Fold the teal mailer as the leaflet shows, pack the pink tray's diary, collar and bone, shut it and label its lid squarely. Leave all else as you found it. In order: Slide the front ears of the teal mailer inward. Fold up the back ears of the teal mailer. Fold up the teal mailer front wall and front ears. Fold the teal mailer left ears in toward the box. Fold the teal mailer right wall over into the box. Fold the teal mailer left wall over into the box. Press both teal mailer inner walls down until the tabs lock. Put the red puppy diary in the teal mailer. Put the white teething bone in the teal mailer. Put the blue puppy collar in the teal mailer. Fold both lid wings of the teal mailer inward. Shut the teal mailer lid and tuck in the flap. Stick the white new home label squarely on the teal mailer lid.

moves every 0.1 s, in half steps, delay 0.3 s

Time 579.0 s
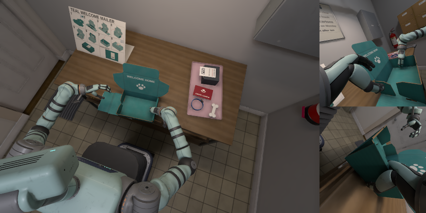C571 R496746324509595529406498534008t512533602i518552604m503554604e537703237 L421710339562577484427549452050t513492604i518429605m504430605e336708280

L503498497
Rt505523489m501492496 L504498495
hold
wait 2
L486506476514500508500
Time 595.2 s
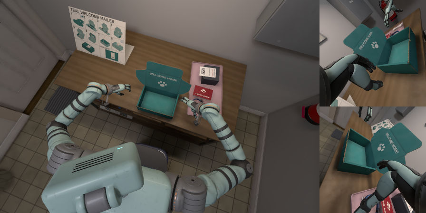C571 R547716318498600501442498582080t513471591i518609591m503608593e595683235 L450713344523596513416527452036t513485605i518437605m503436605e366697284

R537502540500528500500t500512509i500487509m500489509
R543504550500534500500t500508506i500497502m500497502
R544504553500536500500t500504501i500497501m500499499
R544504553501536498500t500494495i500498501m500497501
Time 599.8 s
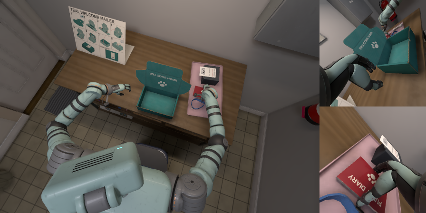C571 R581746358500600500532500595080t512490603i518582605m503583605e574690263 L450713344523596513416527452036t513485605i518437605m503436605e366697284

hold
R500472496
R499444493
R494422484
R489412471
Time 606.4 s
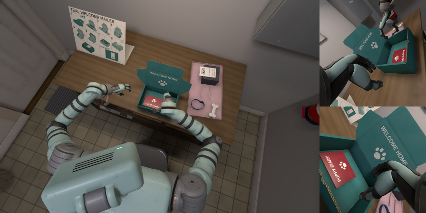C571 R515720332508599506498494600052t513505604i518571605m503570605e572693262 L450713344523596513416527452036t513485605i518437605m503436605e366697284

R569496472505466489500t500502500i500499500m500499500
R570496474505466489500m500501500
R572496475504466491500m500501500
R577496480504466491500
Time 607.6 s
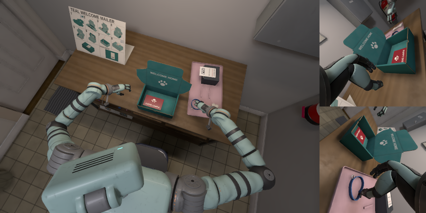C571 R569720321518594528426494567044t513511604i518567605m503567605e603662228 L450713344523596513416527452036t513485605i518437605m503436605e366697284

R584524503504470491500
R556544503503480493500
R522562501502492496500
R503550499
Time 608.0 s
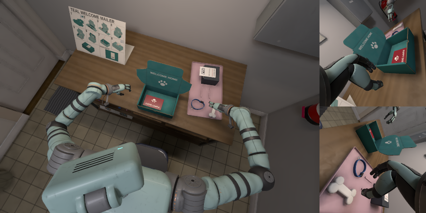C571 R592722323516592536411498545044t513511604i518567605m503567605e603665228 L450713344523596513416527452036t513485605i518437605m503436605e366697284

R497520497
hold
hold
hold
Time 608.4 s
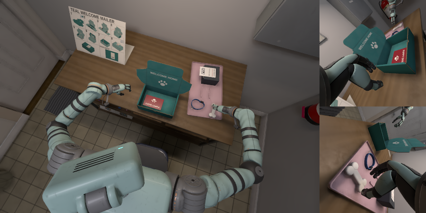C571 R600733323515591539407499537044t513511604i518567605m503567605e600674232 L450713344523596513416526452036t513485605i518437605m503436605e366697284

hold
R497496501
hold
hold
R494518499
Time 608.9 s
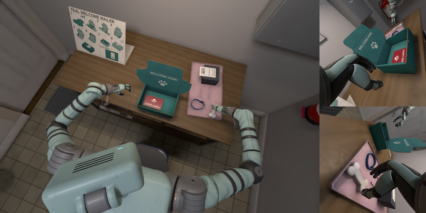C571 R600733323515591539407500537044t513511604i518567605m503567605e599674232 L450713344523596513416526452036t513485605i518437605m503436605e366697284

R488540501
R490546502
R496542500
R496534498
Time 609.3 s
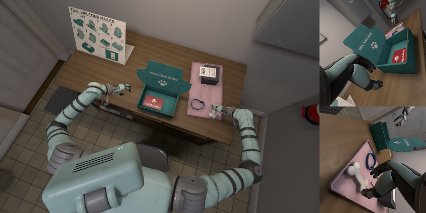C571 R600735324516591539407500537044t513511604i518567605m503567605e599675232 L450713344523596513416527452036t513485605i518437605m503436605e366697284

R497524497
R499512497
Rt500503500i500497500m500497500
Rt500505500i501495500m500495500
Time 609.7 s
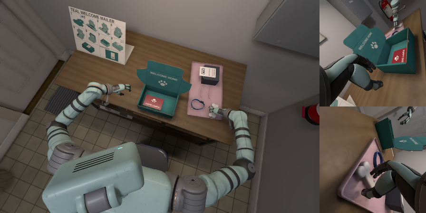C571 R598745324515591539407500537044t513511604i518567605m503567605e596681234 L450713344523596513416526452036t513485605i518437605m503436605e366697284

Ri501495500m500495500
Rt500505500m500495500
Rt500504500i501495500m500495500
Rt500504500m500495500
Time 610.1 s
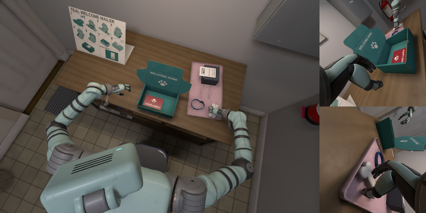C571 R598746324515591539407499537040t513513604i517566605m503565605e595682235 L450713344523596513416527452036t513485605i518437605m503436605e366697284

Rt500504500m500495500
Rt500504500m500495500
Rt500504500m500495500
Rt500504500i500495500m500495500
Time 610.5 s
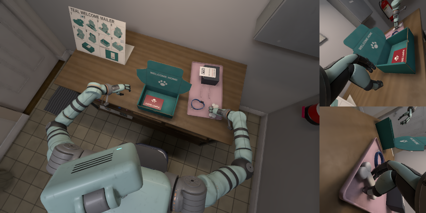C571 R598746324515591539407499537032t513518605i517565605m503559605e595682235 L450713344523596513416527452036t513485605i518437605m503436605e366697284

Rt500502500i501500500m500499500
Rt500505499i500496500m500498499
Rt501511497i500492499m500496498
Rt501516495i500488498m500494497
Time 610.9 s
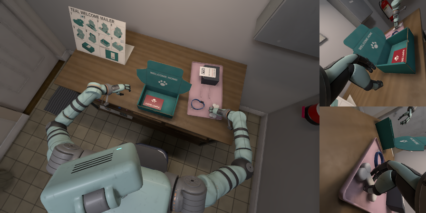C571 R598746324515591539407499537026t513521605i517565605m503555606e595682235 L450713344523596513416527452036t513485605i518437605m503436605e366697284

hold
Rm501490496
Rm501489496
hold
Rt499511497
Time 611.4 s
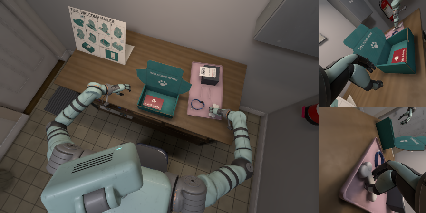C571 R598746324515591539407499537019t514526603i517559604m503556606e595682235 L450713344523596513416527452036t513485605i518437605m503436605e366697284

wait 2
R502474496
R502444496
R491420496t499512496i500497500e524448485
R472410494500498500500t499511496i500498500
R438430492t499513496i500497500
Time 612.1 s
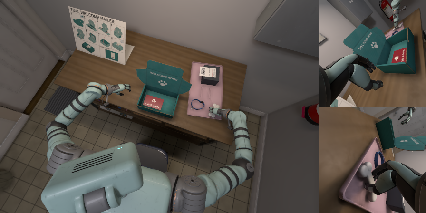C571 R598744324515591539407500537018t514526604i517558604m503556605e596681234 L450713344523596513416526452036t513485605i518437605m503436605e366697284

R406456491500496500500
R393470490
R391474489499496502500
R391476489501496503500
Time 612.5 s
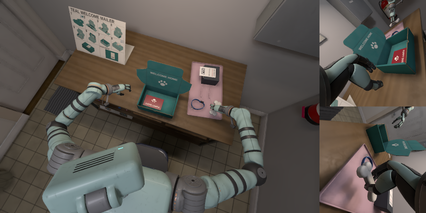C571 R592729323516591539407500537018t514525604i517558605m503555605e601670230 L450713344523596513416526452036t513485605i518437605m503436605e366697284

R392476491502496501500
R391478495500496500500
R391482504499496502500
R394488516t498507498i501500500m500491497
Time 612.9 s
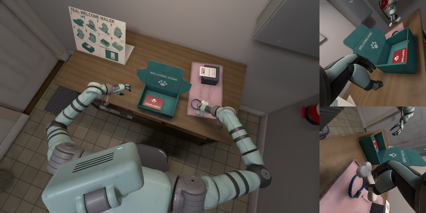C571 R568723321515591539406500535018t514525604i517558605m503555605e602666229 L450713344523596513416526452036t513485605i518437605m503436605e366697284

R394492527
R394494532500498500500t498508498
R396496532t498511497i500498499m501490496
R397496531502498501500t498513496i500497499
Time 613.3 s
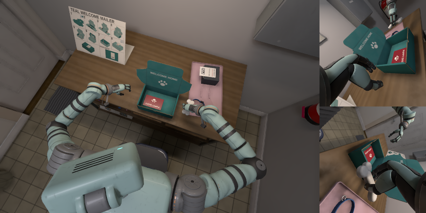C571 R545720323514591540405500532019t514525604i517558605m503555605e599669239 L450713344523596513416526452036t513485605i518437605m503436605e366697284

R397496531m501490496
R397496531500498500500t499514496i500496500m501488496
R397496531500498500500
R398500531
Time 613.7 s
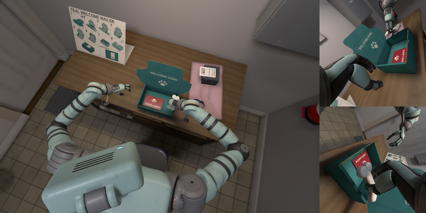C571 R522720330514591540405501531019t513525604i518558604m503555606e589676255 L450713344523596513416526452036t513485605i518437605m503436605e366697284

R405510528502498501500
R427540520
R456570511
R480582504
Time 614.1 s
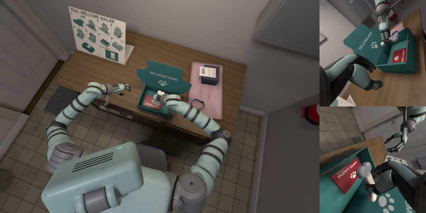C571 R501720337513591540405501530018t513525604i518557605m504555606e573680271 L450713344523596513416526452036t513485605i518437605m503436605e366697284

R494580499
R502564496
R503546497t499511497i499498499m500491496
R502524496t500504499i500499500m500497499
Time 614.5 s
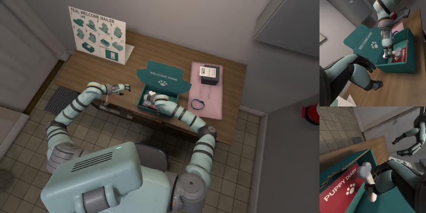C571 R487733342513591540405501530018t513525604i518557605m504555606e561688274 L450713344523596513416527452036t513485605i518437605m503436605e366697284

Rt500499500i500501500m500501500
Rt500499500i501502500
Rt500499500i501503500m500502500
Rt500498500i500504501m500502500
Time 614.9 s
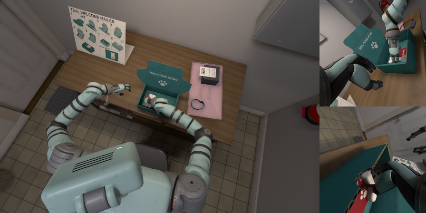C571 R486744342513591540404500530019t513524604i518557605m504555606e559693272 L450713344523596513416527452036t513485605i518437605m503436605e366697284

Rt500494500i500507501m500507500
Rt499492500i500511501m500509499
Ri500512500m500507499
Ri500511500m500503499
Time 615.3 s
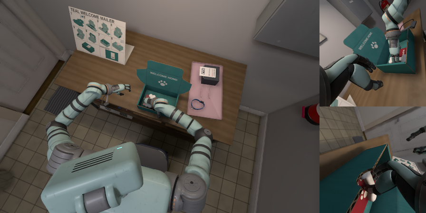C571 R486744341513591541405500530023t513522604i518558605m504557606e559693272 L450713344523596513416527452036t513485605i518437605m503436605e366697284

Ri500508500
hold
hold
hold
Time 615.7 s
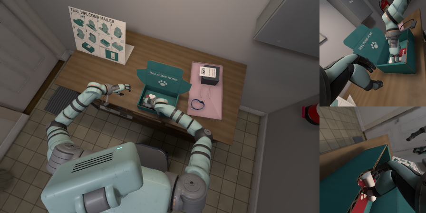C571 R486744341513591541404500530039t513515604i518568605m504565605e559693272 L450713344523596513416527452036t513485605i518437605m503436605e366697284

Ri501501500
Ri501500500
Ri501499500
Ri501498500
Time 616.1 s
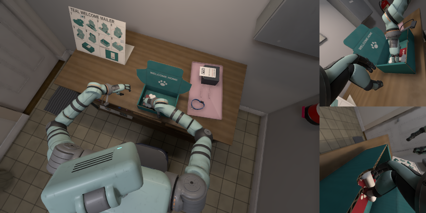C571 R487744341513591540404500530041t513514604i517571605m504565605e559693272 L450713344523596513416527452036t513485605i518437605m503436605e366697284

Ri501497500
R501494498
R503478499i500496500
R503456499
R501440498i499497500
R504430495t500502500i500497500m500497500
R525420489499502502500t500505500i500495500m500495500
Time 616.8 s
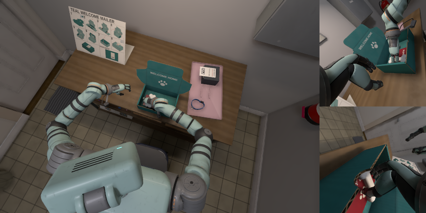C571 R486743341513591540405500530040t512514604i518568605m504565605e559693272 L450713344523596513416527452036t513485605i518437605m503436605e366697284

R549420484498506504500i500495500
R570444476496518505500i500495500
R581474470494530508500t500503500i500498500
R586488470493534510500t500501500i500498500
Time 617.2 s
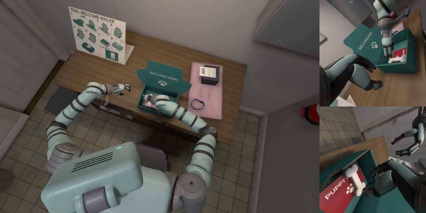C571 R489728341513591540405500530035t513516604i518565605m504563605e564686274 L450713344523596513416527452036t513485605i518437605m503436605e366697284

R586494470491534509500t500504499i500497499m500498499
R584494469493534510500t500499500i500499500m499500500
R581494470493534510500t500499500
R583496471491534509500m500501501
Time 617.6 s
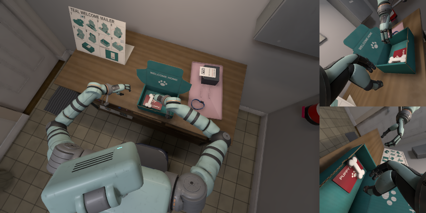C571 R503721336514592535411496545028t513519605i518560605m504560605e578683265 L450713344523596513416527452036t513485605i518437605m503436605e366697284

R583496471491534509500
R584494469494534508500
R581494470494534508500
R579494476493534510500
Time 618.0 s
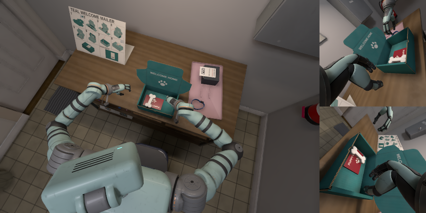C571 R524720329515596525428493569027t513519604i518559605m503560605e588681253 L450713344523596513416527452036t513485605i518437605m503436605e366697284

R574496482493534510500
R565498492492534508500
R559500500492534508500
R553500508493534510500
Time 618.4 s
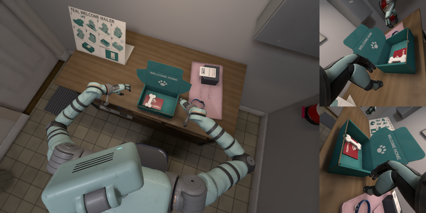C571 R542719323513598517449492586028t512519604i518559605m504560606e596677240 L450713344523596513416527452036t513485605i518437605m503436605e366697284

R550502511493534510500
R548502510494534508500
R548504510494534508500
R548514510494534508500
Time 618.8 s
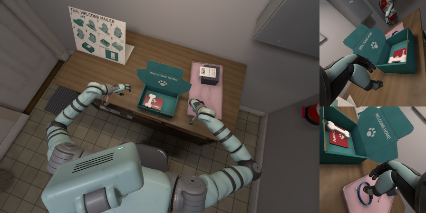C571 R555719322508599508474494596028t512519604i518559605m504560606e599674235 L450713344523596513416527452036t513485605i518437605m503436605e366697284

R543526511494530508500
R528548506496520505500
R510560502
R501540498
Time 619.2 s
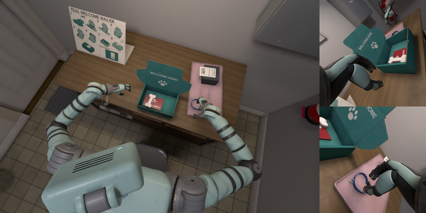C571 R566722325502600502500498600028t512519604i518559605m504560606e599674235 L450713344523596513416527452036t513485605i518437605m503436605e366697284

R499512497
hold
hold
R496520500
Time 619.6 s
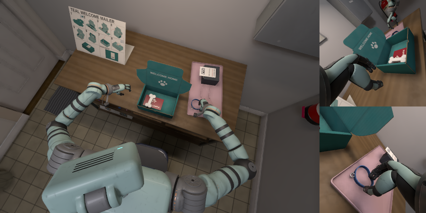C571 R570732326500600499509501600028t512519604i518559605m504560606e597679235 L450713344523596513416526452036t513485605i518437605m503436605e366697284

R492542503
R495546502
R498542499
R499534497
